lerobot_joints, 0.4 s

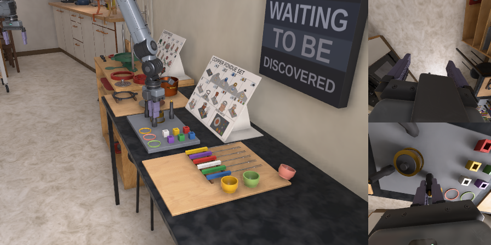R joints -4 71 -90 48 5 22 -72, 15 -722 79, 0 0 -100, -28 -96 0, 15. L joints -38 -7 14 134 35 -96 -20, 181 349 261, 0 0 -100, 50 -87 0, 94. Torso joints 648. Base. Camera -1086 -1457 633, 80 43 -41, 47 -88 1
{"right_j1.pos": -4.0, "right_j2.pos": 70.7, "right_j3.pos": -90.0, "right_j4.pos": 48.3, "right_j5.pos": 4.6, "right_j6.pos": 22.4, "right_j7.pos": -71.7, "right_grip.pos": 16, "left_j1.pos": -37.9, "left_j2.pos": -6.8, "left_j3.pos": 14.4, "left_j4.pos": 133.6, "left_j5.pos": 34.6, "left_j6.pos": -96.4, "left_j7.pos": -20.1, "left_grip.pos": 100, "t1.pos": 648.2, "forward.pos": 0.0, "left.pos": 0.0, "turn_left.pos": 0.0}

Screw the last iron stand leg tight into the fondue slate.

{"right_j1.pos": -12.8, "right_j2.pos": 70.3, "right_j3.pos": -73.2, "right_j4.pos": 48.6, "right_j5.pos": -3.1, "right_j6.pos": 22.0, "right_j7.pos": -25.8, "right_grip.pos": 9, "left_j1.pos": -37.9, "left_j2.pos": -6.8, "left_j3.pos": 14.4, "left_j4.pos": 133.6, "left_j5.pos": 34.6, "left_j6.pos": -96.4, "left_j7.pos": -20.1, "left_grip.pos": 100, "t1.pos": 648.2, "forward.pos": 0.0, "left.pos": 0.0, "turn_left.pos": 0.0}
